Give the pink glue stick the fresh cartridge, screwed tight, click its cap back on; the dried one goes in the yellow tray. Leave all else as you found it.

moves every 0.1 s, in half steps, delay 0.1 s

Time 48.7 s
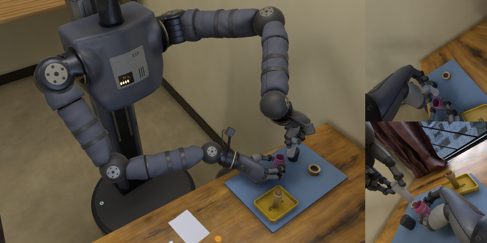C543 R566714428588530538540500408026t516525624i524566626m508566625r490543556l478541551e435704422 L572689429500600500421500439019t515472624i523438625m505438625r490458557l478459551e560622490

Rt504535486m498483493 L480500499
hold
hold
hold
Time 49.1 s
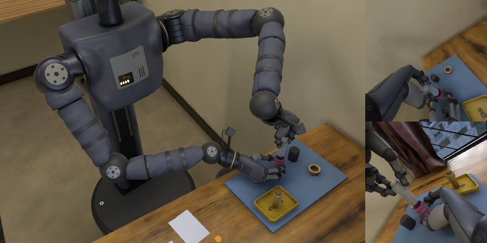C543 R566714428588530538540500408026t517525624i524566626m507566625r490543556l478541551e435704422 L566689429500600500423500437019t515472624i523438625m505438625r490458556l478458551e559622489

L501506502
L503512501498500501500
L503516501
L500518500
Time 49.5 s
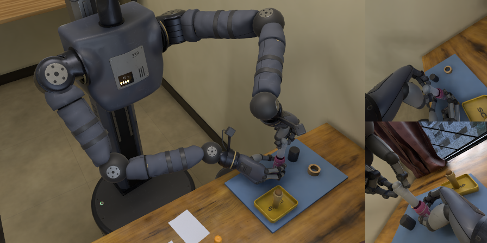C543 R566714428588530538540500408026t517525624i524566626m507566625r490543556l478541551e435704422 L567690429499600500423499437019t515472624i523438625m505438625r490458556l478458551e559622489

L500528500
L500536500
L502540499
L502538499
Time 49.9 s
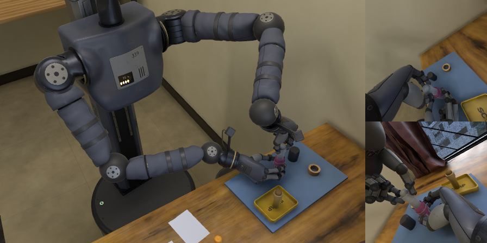C543 R566714428588530538540500408026t517525624i524566626m507566625r490543556l478541551e435704422 L567697429499600500423499437019t515472624i523438625m505438625r490458556l478458551e560626489

L500532500
L500522500e498504496
hold
L500504500
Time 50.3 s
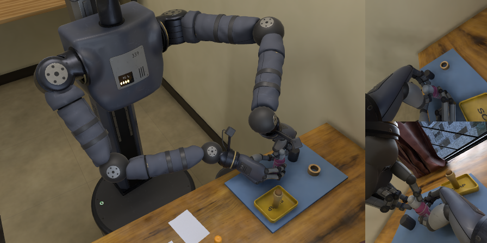C543 R566714428588530538540500408026t517525624i524566626m507566625r490543556l478541551e435704422 L567702429499600500423499437019t515472624i523438625m505438625r490458556l478458551e559629488

hold
hold
L500504500500530500500t502477493i498514496m500511496r500499500
L500504500501564502500t502476492i498514495
L500504500501592502500e522478558
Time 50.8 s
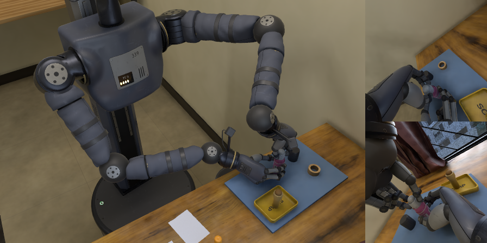C543 R566714428588530538540500408026t517525624i524566626m507566625r490543556l478541551e435704422 L567702429499600500414499449019t515472624i524438625m505438625r490457556l478458551e560628489

L500506500501608502500
L499506498500614500500
L499506498500616500500e525492596
Rt502535486i497480492 L498506501501616502500
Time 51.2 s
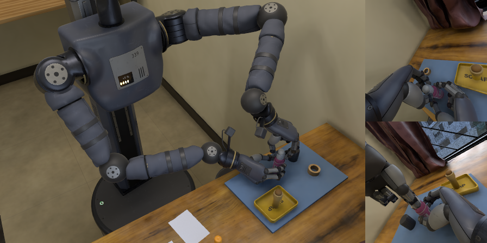C543 R566714428588530538540500408026t517525624i524566626m507566625r490543556l478541551e435704422 L567702429499600501403499524019t515472624i524439625m505438625r490457556l478458551e565625504

L498506501501614502500
L498504501500600500500e507502569
L498504501498584501500e501488543
L498506501501576502500
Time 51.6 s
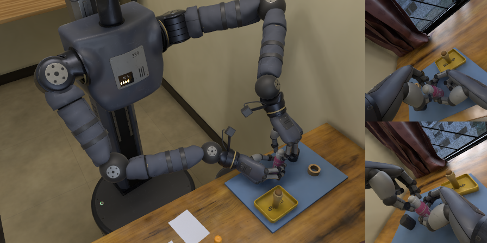C543 R566714428588530538540500408026t516525624i525565625m507566625r490543556l478541551e435704422 L566703429500600503448498585019t515472624i524439625m505438625r490457556l478458551e568624521

L499506503500568500500
L501504502498560501500e503516518
L500504500499558503500e507542517
L500504500501560502500
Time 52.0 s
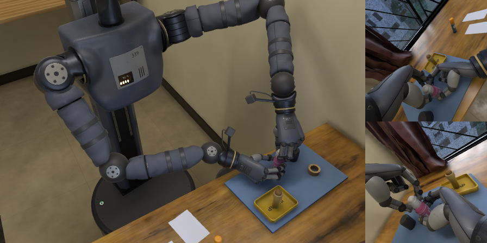C543 R565714428588530538540500408026t516525624i525565625m507566625r490543556l478541551e435703422 L566703429501600502494498600019t515472624i524439625m505438625r490457556l478458551e568624526

L501504502500564500500
L501504502500568500500
L501504502501572502500
L501506502501584502500
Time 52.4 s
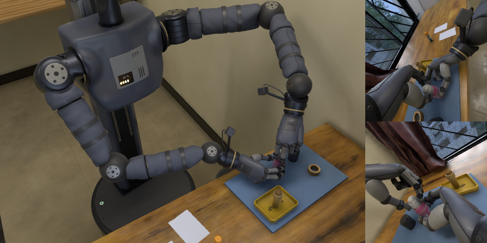C543 R566714428588530538540500408026t516525624i525565625m507566625r490543556l478541551e435703422 L566703429502600502540497591019t515472624i524439625m505438625r490457556l478458551e569633526

L501506502501598502500
L501506502503610501500e487522410
L501506502503614501500
L501506502503616501500
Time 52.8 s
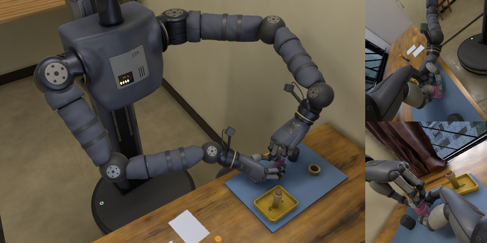C543 R566714428588530538539500408026t516525624i525565625m507566625r490543556l478541551e435703422 L566703429503600501591497540019t515472624i524439625m505438625r490457556l478458551e568639512

L501506502501616502500e462508388
L501506502503602501500
L503504501503580501500
L503504501503552501500
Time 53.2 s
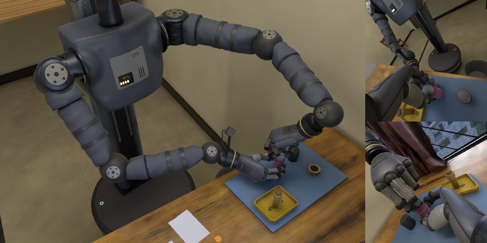C543 R566714428588530538540500408026t516525624i525565625m507566625r490543556l478541551e435704422 L566703430502600499594498465019t515472624i524439625m505438625r490457556l478458551e561641490

hold
L500504500502506499500
hold
L502500499500500500500
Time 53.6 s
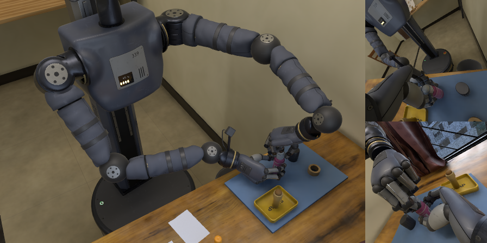C543 R566714428588530538539500408026t516525624i525565625m507566625r490543556l478541551e435704422 L566703430502600500587498450019t515472624i524439625m505438625r490457556l478458551e559641485

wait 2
L500502500
hold
Lt501486497i499508498m500506498
L500504500t500499500i500501500m500501500
L500504500500498500500t500501500i500499500m500499500
Lt500502500i500497500m500497500
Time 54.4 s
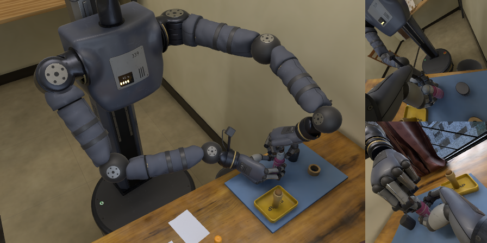C543 R566714428588530538540500408026t516525624i525565625m507566625r490543556l478541551e435704422 L566703429502600499587498450021t515473624i524438626m505438625r490457556l478458551e559641485

L502506499500498500500t500503500i500496500m500496500
L500504500500498500500t500506500i500491500m500491500r500501502l500501501
L500500500500484500500t500505500r500503503l500502504
L500496500501456502500t500502500m501495500r500503504l501503504
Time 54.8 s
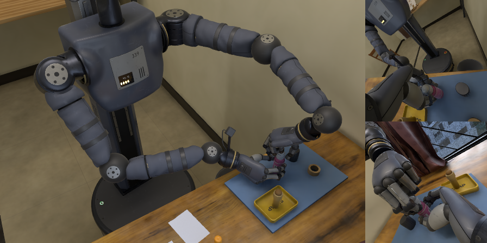C543 R566714428588530538540500408026t516525624i525565625m507566625r490543556l478541551e435704422 L566703430502600500588498453032t515478624i524431626m505431625r490458557l478458551e559642485

L502498499501426502500r500501506l501502505
L502498499498404501500r500500505l500500503e538498586
L502496499498392501500r500501503l500500503
L502494499498386501500r500500502e532486614
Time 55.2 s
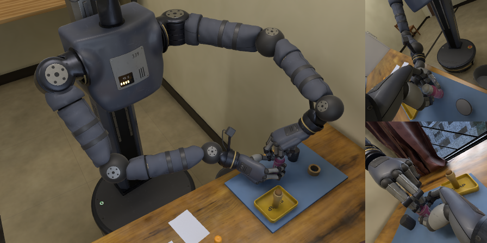C543 R566714428588530538540500408026t516525624i525565625m507566625r490543556l478541551e435704422 L566703429502600501600498510036t515479624i524428626m506428625r490460563l478461557e564642497

L500494500498388501500r500500502l501500502
L500496500498392501500
L500498500498400501500e505472580
L499500498497416499500r500500501l500500501
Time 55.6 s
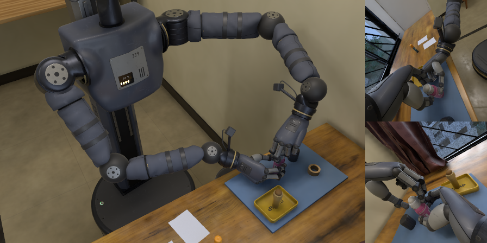C543 R566714428588530538540500408026t516525624i525565625m507566625r490543556l478541551e435704422 L566702429501600502561498579036t515479624i524428626m506428625r490460565l479461559e569639519

L499500498497430499500e498460538
L499500498498434501500
L500500500498436501500
L498500501500440500500e495460498
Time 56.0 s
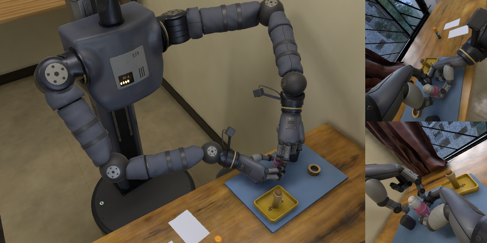C543 R566714428588530538540500408026t516525624i525565625m507566625r490543556l478541551e435704422 L566702429500600501512499599036t515479624i524428626m506428625r490460566l479461560e569631528

L498500501500442500500
L499500498500440500500
L501502497500434500500
L503500497500426500500e500496468
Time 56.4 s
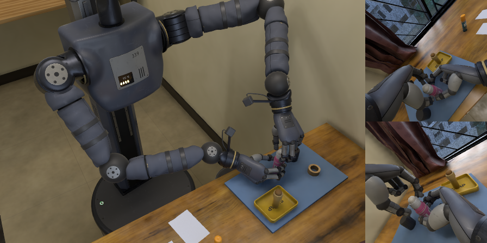C543 R566714428588530538540500408026t516525624i525565625m507566625r490543556l478541551e435704422 L566702430500600501468499595036t515479624i524428626m506428625r490460566l479461560e568625527

L501498497500420500500
L499500498500408500500
L502502499499394498500e490496418
L502502499499388498500
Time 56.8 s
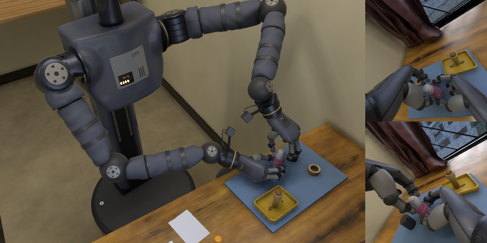C543 R566714428588530538540500408026t516525624i525565625m507566625r490543556l478541551e435703422 L566702429500600500418499557036t515479624i524428626m506428625r490460566l479461560e568625519

L501500497502386499500e477504397
L499500498503386501500
L498500501500388500500e470516411
L498502501500404500500
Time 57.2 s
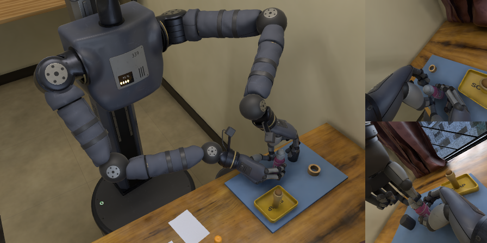C543 R566714428588530538540500408026t516525624i525565625m507566625r490543556l478541551e435703422 L566702429500600500403500476036t515479624i524428626m506428625r490460566l479461560e564626498

L497502499502428499500
L500502500503460501500
L500502500501486502500
hold
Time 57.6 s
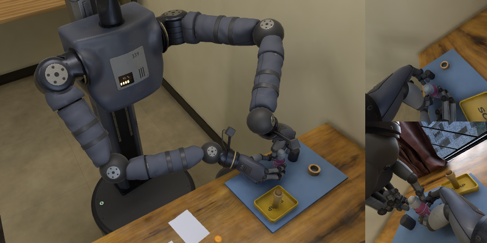C543 R566714428588530538540500408026t516525624i525565625m507566625r490543556l478541551e435704422 L566702429500600501423501437036t515479624i524428626m506428625r490460566l479461560e559630487

L500500500
Lt500497500i499504500m500503500
L502498499500502500500t500495500i499506500m500505500
Lm500505500
L503500501500502500500t500496500i500506500m500505500
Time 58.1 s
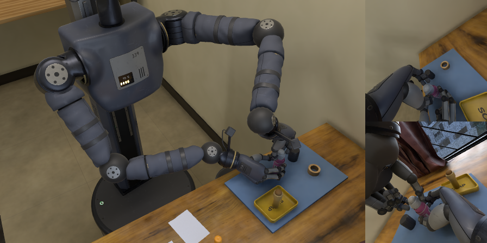C543 R566714428588530538540500408026t516525624i525565625m507566625r490543556l478541551e435704422 L566702429500600501423501437031t515476624i524431626m506431625r490460566l479461560e559630488

Lt500496500i500505500m500505500
L500500500500502500500t500496500i500506500m500505500
L500500500500504500500t500501500i500501500m500505500
Lt501492498i500505498m500504498r500500499l500500499
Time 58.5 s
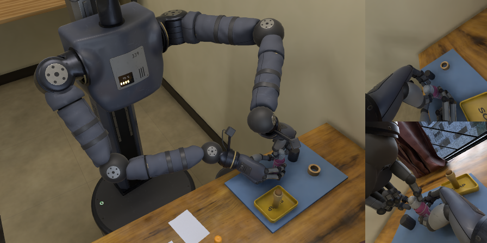C543 R566714428588530538540500408026t516525624i525565625m507566625r490543556l478541551e435704422 L566702429500600501422501438022t515473625i524436626m506436626r490460566l479461560e560630488

L499500498500502500500t501482495i499509497m500507497r500500497l500500497
L499500498500502500500t502476492i498511496m500508495l501500497
L500500500500506500500m499509496r500500497
L502500499500530500500i498512496m499511495r500500497l501499498e507488517
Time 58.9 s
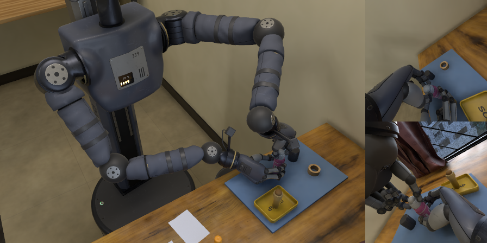C543 R566714428588530538540500408026t516525624i525565625m507566625r490543556l478541551e435704422 L566702429500600501420501439020t515472624i524437625m506437625r490460564l479461557e560630488

L502500499501558502500t501478493i498513496r500500497l501500498
L500500500499586503500r500500497l500500498e522478558
L501500502498604501500t502477493i498513496r500500497l500500498
L501500502500610500500t502475491i498514495m500512495l500500498e527486591
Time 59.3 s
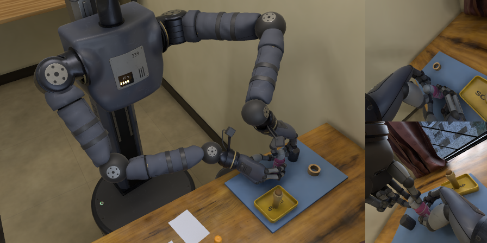C543 R566714428588530538540500408026t516525624i525565625m507566625r490543556l478541551e435704422 L566702429500600501403500475019t515471624i524437625m506437625r490460561l479460555e563626495

L500500500500612500500r500499497l500499498
L500500500500614500500l500499498e519498603
L500500500499612503500
L500500500499596503500e505500569
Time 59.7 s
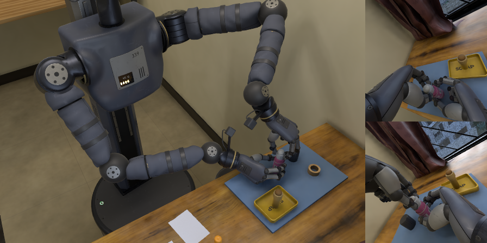C543 R566714428588530538540500408026t516525624i525565625m507566625r490543556l478541551e435704422 L566702429500600501417500556019t515471624i524438625m506437625r491459557l479459552e568625516

L500500500498580501500r499499499l500499499e500490541
Rt502536485i496481493m499484494 L500500500500572500500
L502500499501566502500
L502500499499560503500r500498499
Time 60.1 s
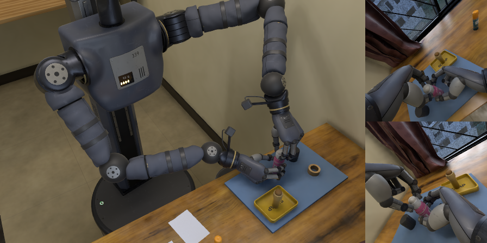C543 R566714428588530538540500408026t516525624i524565625m507566625r490543556l478541551e435704422 L566702429501600501467499595019t515471624i524438625m506437625r490459556l478458551e568624526

L502500499498556501500e505538513
L502500499500556500500e507556512
L503500501500562500500
L502500499500568500500
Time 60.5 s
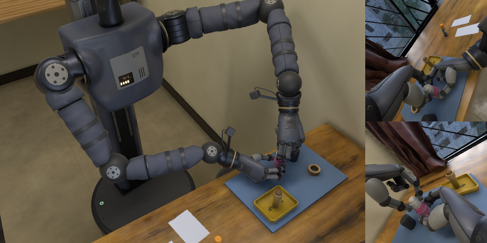C543 R566714429588530538540500408026t516525624i523565625m507566625r490543556l478541551e435704422 L566702429500600501510499599019t515471624i524438625m506437625r490457556l478458551e569630528

L500500500500572500500
L500500500500584500500
L500500500500600500500e497522419
L502500499500612500500
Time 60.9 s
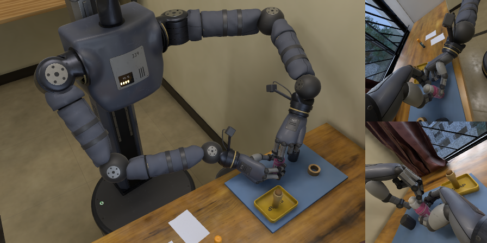C543 R566714429588530538540500408026t516525624i523565625m507566625r490543556l478541551e435704422 L566702429500600501561499580019t515471624i524438625m506437625r490457556l478458551e569638522

L499500498500614500500
L500502500502614499500e467510384
L500502500502614499500
L500500500502600499500
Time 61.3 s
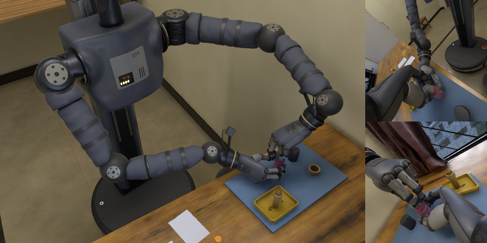C543 R566714428588530538540500408026t516525624i523565625m507566625r490543556l478541551e435704422 L566702429500600500600500509019t515471624i524438625m506437625r490457556l478458551e565642499

L500500500502578499500e465492432
L503500501502550499500
L503500501501522497500
hold
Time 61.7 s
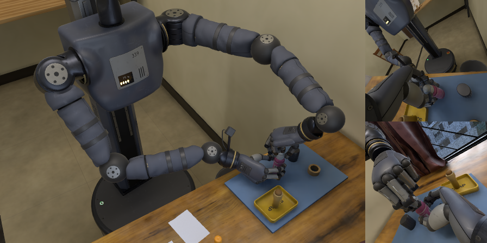C543 R566714428588530538540500408026t516525624i523565625m507566625r490543556l478541551e435704422 L566702429499600500588501452019t515471624i524438625m506437625r490457556l478458551e558641484

hold
Lt502476492m500511496
Lt501488497i499506498m500505498
Lt500501500i500499500m499500500
L502500499500498500500t500502500i500498500m500499500
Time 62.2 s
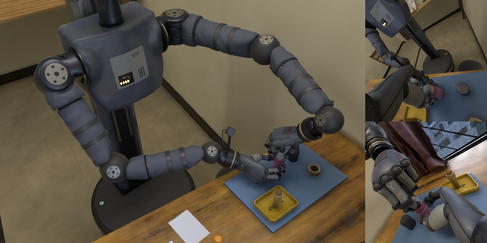C543 R566714428588530538540500408026t516525624i523565625m507566625r490543556l478541551e435704422 L566702429500600500587500450019t515471624i524438625m506437625r490457556l478458551e558641484

Lt500503500i500497500m500497500
L500500500500498500500t500503500i500497500m500496500
L500500500500492500500t500506500i500493500m500492500r500502502l500501502
L500500500500466500500t500504500i499494500m500494500r500501504l500501503
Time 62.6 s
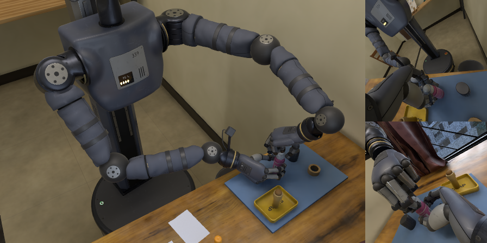C543 R566714428588530538540500408026t516525624i523565625m507566625r490543556l478541551e435704422 L566702429500600500587500451025t515474624i525434625m506434626r490457556l478458551e558641484

L501502502500438500500r500503505l501502506
L503502501500412500500m501499500r500501506l500501504
L502500499500396500500l500500503e539496601
L500498500500388500500r500500504l500500502
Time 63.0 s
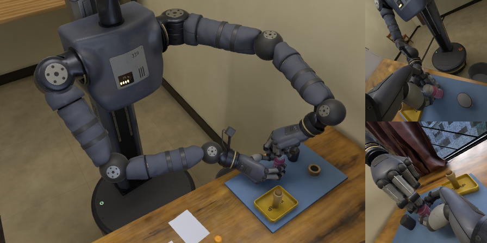C543 R566714428588530538540500408026t516525624i523565625m507566625r490543556l478541551e435704422 L566703429500600501600500491035t515478624i524428625m506428626r490460561l478460556e563642494

L500498500498386501500r500500502e529484618
L500500500497390499500r500500502
L500500500497396499500r500500502l501500501
L498498501498408501500e503470566
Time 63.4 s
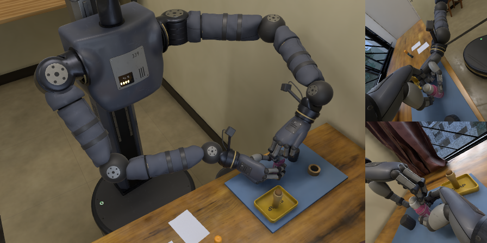C543 R566714428588530538540500408026t516525624i523566625m507566625r490543556l478541551e435704422 L567703429501600501574499568035t515479624i524428625m507428626r490460565l478460558e569639517

L499498498498424501500
L499500498498434501500l500501501e497454523
L500502500500436500500
L500498500500438500500e496466506
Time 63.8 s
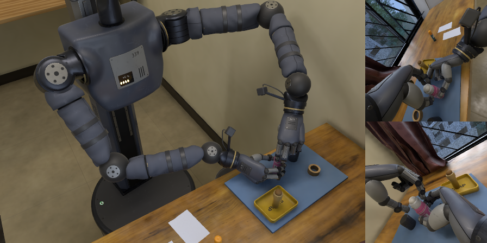C543 R566714428588530538540500408026t516525624i523566625m507566625r490543556l478541551e435704422 L566703429500600501522499597035t515479624i524428625m507428626r490460566l479460559e569632527

L497500499500442500500e499490503
Rt501536486 L500502500500442500500
L502502499500436500500
L501500497500428500500
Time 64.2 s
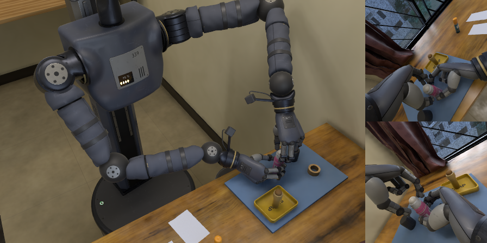C543 R566714428588530538540500408026t516525624i523565625m507566625r490543556l478541551e435703422 L566703430500600501478499598035t515479624i524428625m507428626r490460566l479461559e569627528

L501500497500420500500
L503498497499410498500e497500441
L501500497502396499500
L501500497500388500500e485496402
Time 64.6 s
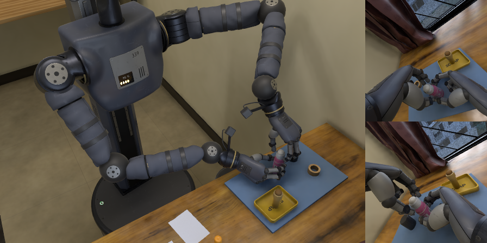C543 R566714429588530538540500408026t515525624i523565625m507566625r490543556l478541551e435703422 L566702430500600500428499569035t515479624i524428625m507428626r490460566l479461559e568628521

L501502497500386500500
L500502500502386499500e474506400
L500500500502386499500
L499500498502400499500
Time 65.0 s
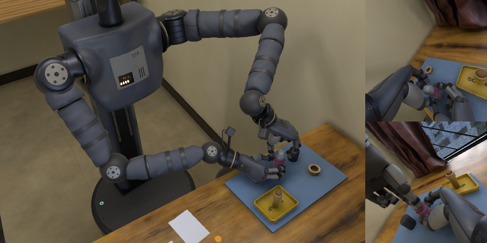C543 R566714428588530538540500408026t515525624i523565625m507566625r490543556l478541551e435704422 L567702429500600500400500493035t515479624i524428625m507428626r490460566l479461559e565628501

L497502499503420501500
L498502501503450501500e485506469
L500502500501480502500
L502500499500496500500
